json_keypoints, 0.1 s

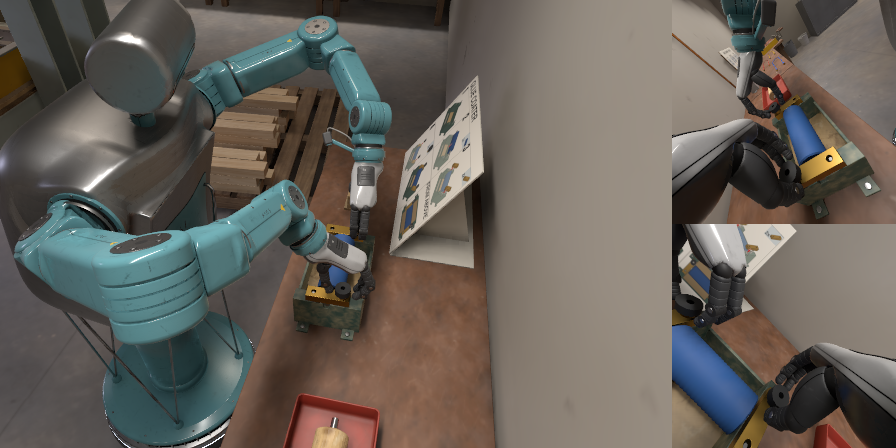R 506 -91 113, 0 -1 -100, 100 7 0, 34, tips 15 22 125, 23 71 126, 6 71 125. L 506 83 113, -1 1 -100, -19 98 1, 34, tips 15 -22 125, 24 -72 126, 7 -71 126. Base. Camera 581 -613 767, -13 72 -68, 98 19 2
{"right": {"points": [506.8, -90.0, 232.5, 479.2, -92.5, 112.7, 533.3, -88.9, 112.4], "thumb": [14.7, 22.0, 124.6], "index": [23.4, 71.4, 125.5], "middle": [6.4, 71.1, 125.3]}, "left": {"points": [506.6, 81.8, 233.1, 500.7, 109.6, 113.4, 510.8, 56.5, 112.8], "thumb": [15.0, -22.3, 124.6], "index": [24.1, -71.7, 125.8], "middle": [6.8, -71.1, 125.6]}, "base": [0.0, 0.0, 0.000]}

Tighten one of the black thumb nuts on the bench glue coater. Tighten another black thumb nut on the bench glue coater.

{"right": {"points": [506.9, -91.1, 232.5, 481.2, -100.5, 112.6, 531.3, -80.6, 112.5], "thumb": [14.6, 22.5, 124.6], "index": [23.4, 71.5, 125.5], "middle": [6.4, 71.2, 125.3]}, "left": {"points": [506.1, 82.6, 234.1, 492.7, 106.5, 114.2, 519.0, 59.3, 114.0], "thumb": [14.7, -22.3, 124.6], "index": [24.1, -72.4, 125.8], "middle": [6.8, -71.2, 125.6]}, "base": [0.1, 0.0, 0.000]}
